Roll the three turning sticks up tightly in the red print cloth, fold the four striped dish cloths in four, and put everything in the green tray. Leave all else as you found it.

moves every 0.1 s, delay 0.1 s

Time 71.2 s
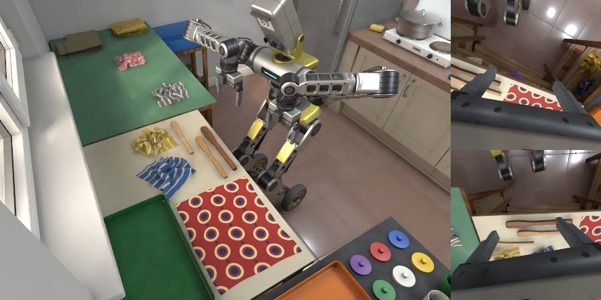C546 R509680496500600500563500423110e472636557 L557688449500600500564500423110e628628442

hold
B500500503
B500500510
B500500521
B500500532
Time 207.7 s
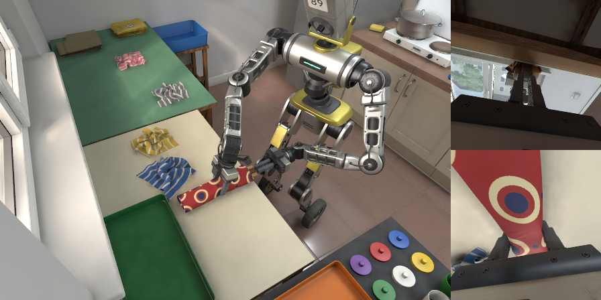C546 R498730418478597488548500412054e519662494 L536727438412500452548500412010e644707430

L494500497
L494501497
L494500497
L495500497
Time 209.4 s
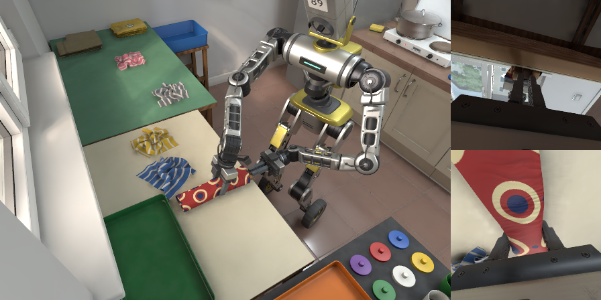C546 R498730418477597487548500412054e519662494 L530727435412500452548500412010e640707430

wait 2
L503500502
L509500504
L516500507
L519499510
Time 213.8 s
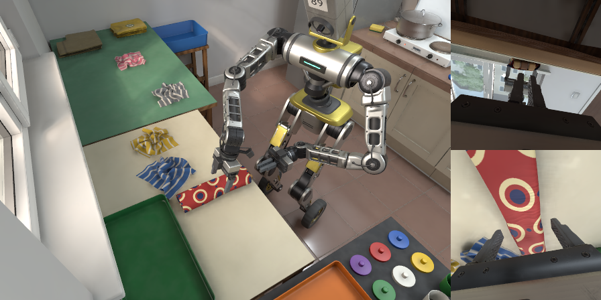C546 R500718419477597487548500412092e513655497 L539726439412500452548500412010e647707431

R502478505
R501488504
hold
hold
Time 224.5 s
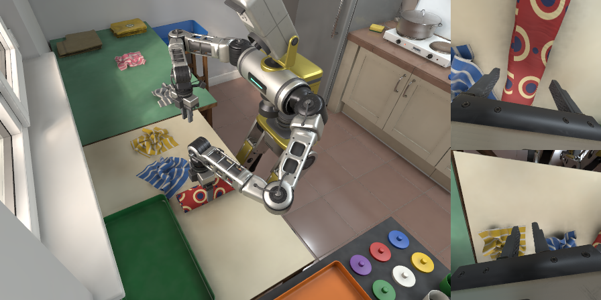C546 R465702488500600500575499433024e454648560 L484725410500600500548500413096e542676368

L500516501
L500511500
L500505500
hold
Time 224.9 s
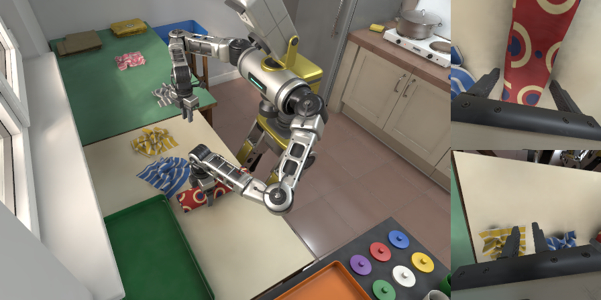C546 R465702488500600500575499433024e454648560 L484731410500600500548500412096e543678369

hold
L500500500500500500497
hold
L500500500500500500497
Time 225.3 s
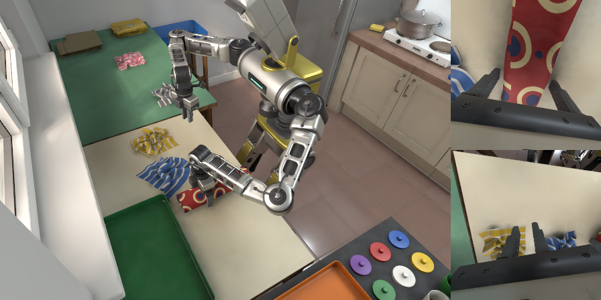C546 R465702488500600500575499433024e454648560 L484731410500600500548500412093e543678369

hold
L500500500500500500497
hold
L500500500500500500497
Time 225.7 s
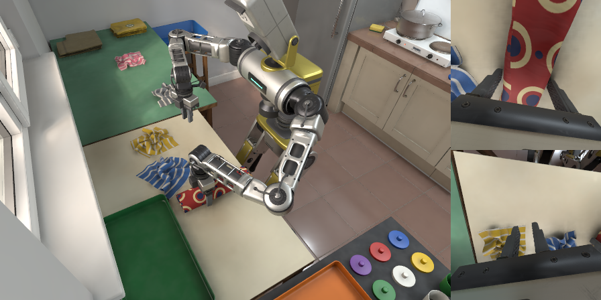C546 R465702488500600500575499433024e454648560 L484731410500600500548500412087e543678369

hold
L500500500500500500497
hold
L500500500500500500497
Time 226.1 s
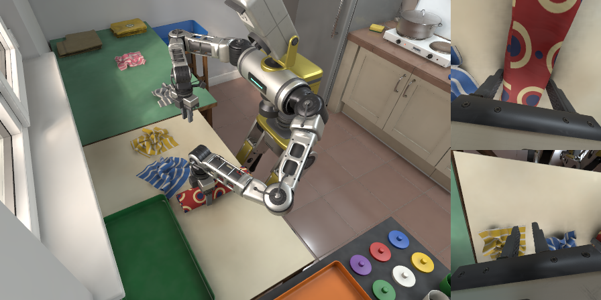C546 R465702488500600500575499433024e454648560 L484731410500600500548500412081e543678369

hold
L500500500500500500497
hold
L500500500500500500497
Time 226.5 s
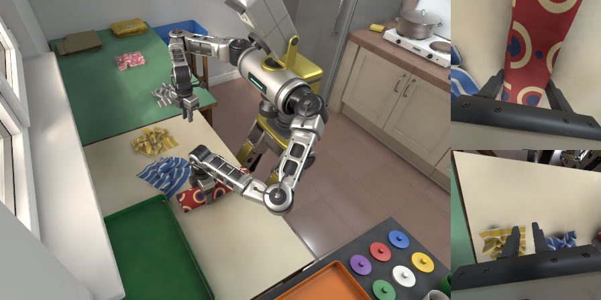C546 R465702488500600500575499433024e454648560 L484731410500600500548500412075e543678369

hold
L500500500500500500497
hold
L500500500500500500497
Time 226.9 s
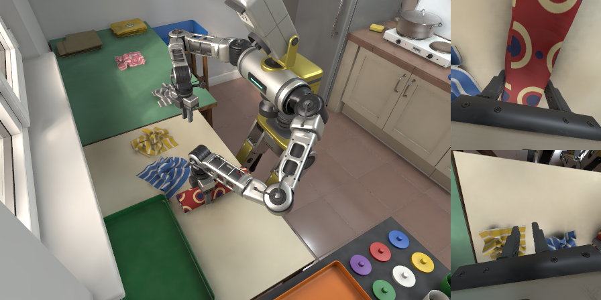C546 R465702488500600500575499433024e454648560 L484731410500600500548500412069e543678369

hold
L500500500500500500497
hold
L500500500500500500497
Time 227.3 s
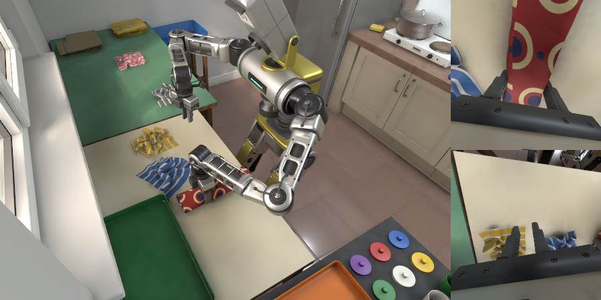C546 R465702488500600500575499433024e454648560 L484731410500600500548500412063e543678369

hold
L500500500500500500497
hold
L500500500500500500497
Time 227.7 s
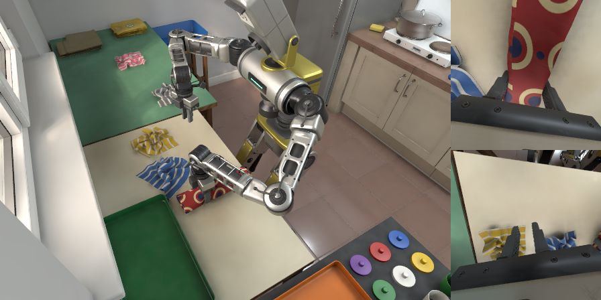C546 R465702488500600500575499433024e454648560 L484731410500600500548500412058e543678369

hold
L500501500501500500497
hold
L500500500500500500497
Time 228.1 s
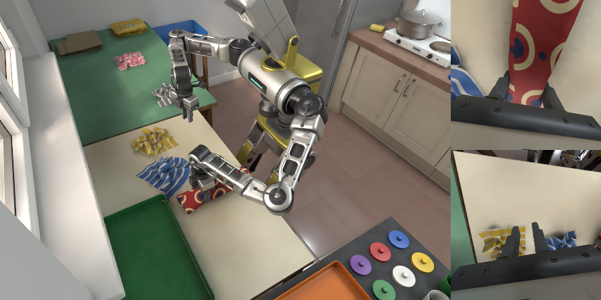C546 R465702488500600500575499433024e454648560 L483731410500600500548500412054e543678369

hold
L500500500500500500497
hold
L500500500500500500497
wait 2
L500498500
L500494500
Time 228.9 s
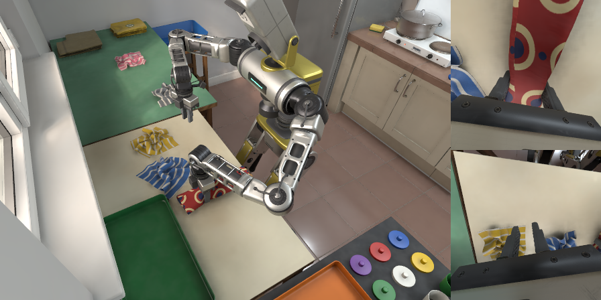C546 R465702488500600500575499433024e454648560 L483731410500600500548500412053e543678369

L500490500500500500497
L500486500
L500484499500501500497
L500482498500502500500
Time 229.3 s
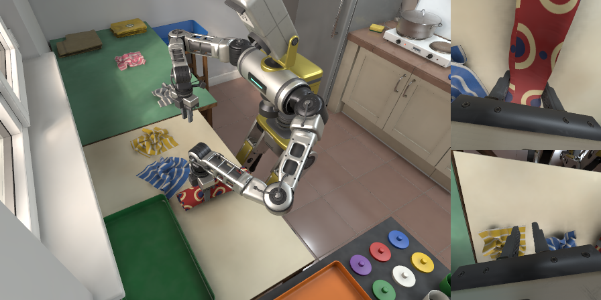C546 R465702488500600500575499433024e454648560 L484726410500600500548500412053e542676368

L498479495501506499500
L495478492501511499500
L493479490500513500500
L494484491500512500500
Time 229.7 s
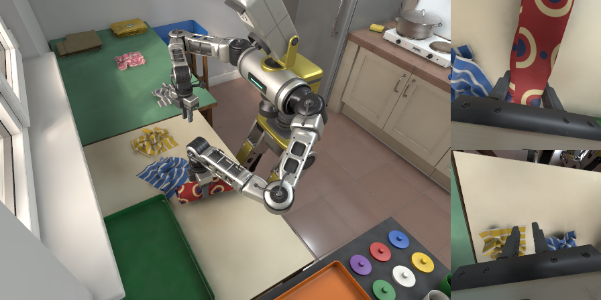C546 R465702488500600500575499433024e454648560 L482718407500600500538500407053e541672366

L497491495500508499500
L499496498
hold
hold
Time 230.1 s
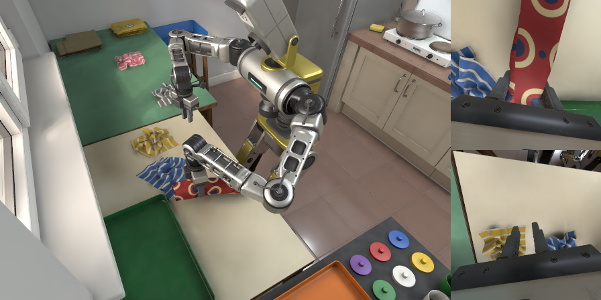C546 R465702488500600500575499433024e454648560 L481714405500600500529500404053e541670366

hold
L501503500
L502507499
L502513498
L502516497
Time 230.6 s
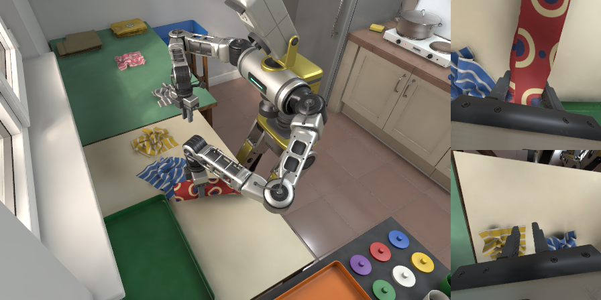C546 R465702488500600500575499433024e454648560 L481717405500600500529500404053e542671366

L503519497e506504499
L504519497e506504499
L503517497e506505499
L502515498500499500497e504505500
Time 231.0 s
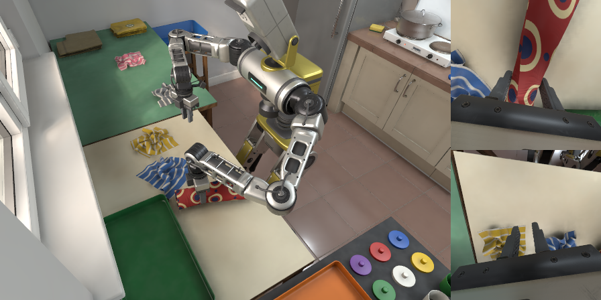C546 R465702488500600500575499433024e454648560 L482724404500600500529500404051e544673366

L501515500500500500500
L500513500500500500497
L500509500
L500505500500500500497
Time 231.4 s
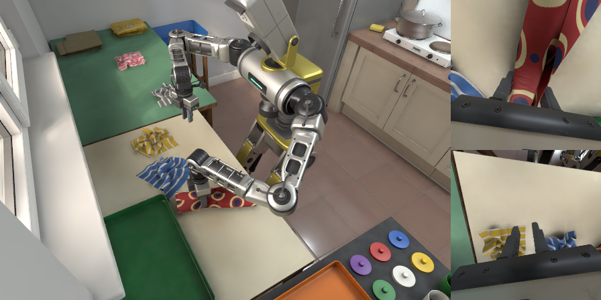C546 R465702488500600500575499433024e454648560 L483730403500600500529500404045e545675366

L500503500
L500502501501500500497
hold
L500501500500500500497
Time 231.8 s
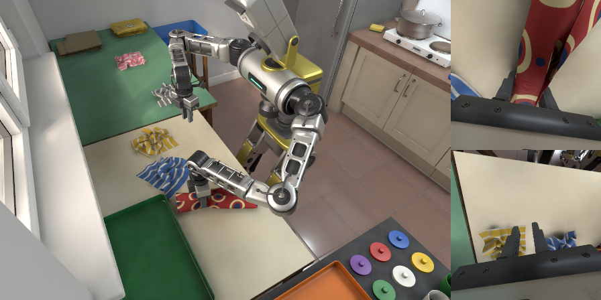C546 R465702488500600500575499433024e454648560 L483730403500600500529500404040e545675366

hold
L500501500500500500497
L500502500500500500517
L500501500
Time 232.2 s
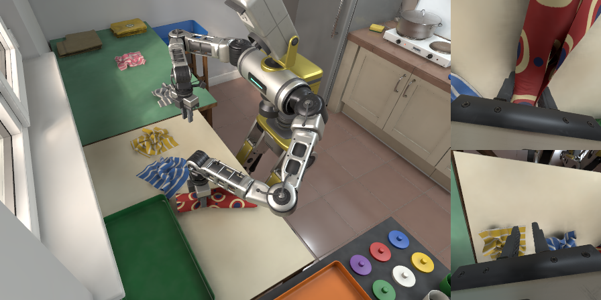C546 R465702488500600500575499433024e454648560 L483730403500600500529500404037e545675366

L500500500501500500517
hold
L500500500500500500512
hold
